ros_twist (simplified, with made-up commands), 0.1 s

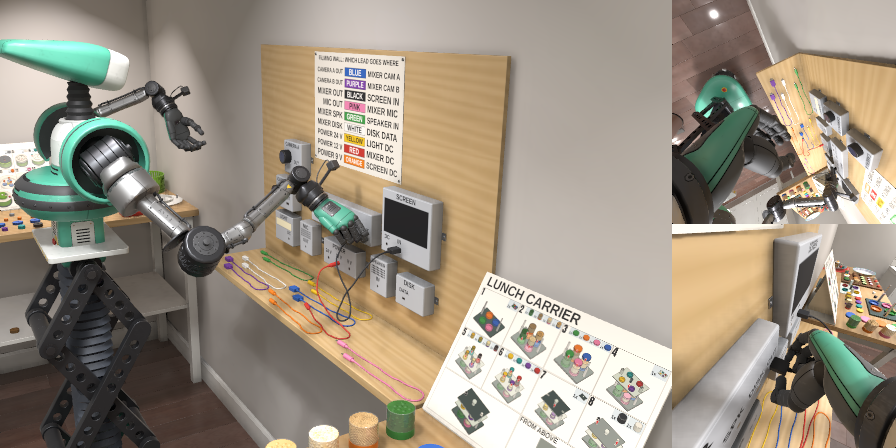R 582 -393 215, 52 1 -85, 8 -100 4, 14, tips 18 27 106, 17 67 108, 7 43 72, -10 40 63, -22 40 56. L 406 253 408, 35 -91 -21, -10 -25 96, 20, tips 15 -29 124, 21 -64 125, 4 -65 125, -12 -65 122, -28 -67 109. Base. Camera -320 -1784 737, 49 82 -28, 86 -51 1

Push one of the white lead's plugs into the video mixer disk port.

right_twist: {linear: {x: -0.027, y: -0.006, z: 0.027}, angular: {x: 0.00, y: 0.00, z: 0.09}}
right_gripper: {position: 0.013}
right_thumb: {thumb_x: 0.000, thumb_y: 0.000, thumb_z: 0.000}
right_index: {index_x: 0.000, index_y: 0.000, index_z: 0.000}
right_middle: {middle_x: 0.000, middle_y: 0.000, middle_z: 0.000}
right_ring: {ring_x: 0.000, ring_y: 0.000, ring_z: 0.000}
right_little: {little_x: 0.000, little_y: 0.000, little_z: 0.000}
left_twist: {linear: {x: 0.000, y: 0.000, z: 0.000}, angular: {x: 0.00, y: 0.00, z: 0.00}}
left_gripper: {position: 0.020}
left_thumb: {thumb_x: 0.000, thumb_y: 0.000, thumb_z: 0.000}
left_index: {index_x: 0.000, index_y: 0.000, index_z: 0.000}
left_middle: {middle_x: 0.000, middle_y: 0.000, middle_z: 0.000}
left_ring: {ring_x: 0.000, ring_y: 0.000, ring_z: 0.000}
left_little: {little_x: 0.000, little_y: 0.000, little_z: 0.000}
cmd_vel: {linear: {x: 0.000, y: 0.000}, angular: {z: 0.00}}
